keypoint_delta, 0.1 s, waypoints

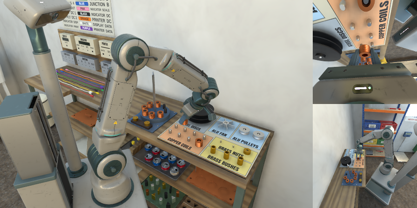R 107 569 852, -35 86 36, -71 0 -70, 33. Base. Camera 668, -2 49 87, 100 4 0

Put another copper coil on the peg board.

R513507473491501490510501509 B500500500
